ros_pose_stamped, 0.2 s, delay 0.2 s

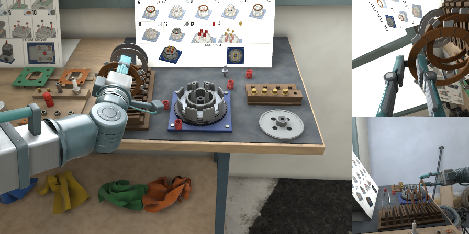R 646 -324 152, 100 7 -6, -8 37 -93, 19. Base. Camera -12 -528 581, 74 10 -66, 9 -99 -5
pose: {position: {x: 0.6455, y: -0.3242, z: 0.1524}, orientation: {x: -0.429, y: 0.590, z: -0.365, w: 0.579}}
gripper: {position: 0.0192}
base: {forward: 0.0000, left: 0.0000, turn_left: 0.000}

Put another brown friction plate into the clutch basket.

pose: {position: {x: 0.6441, y: -0.3420, z: 0.1626}, orientation: {x: -0.513, y: 0.656, z: -0.309, w: 0.459}}
gripper: {position: 0.0000}
base: {forward: -0.0001, left: 0.0000, turn_left: 0.000}
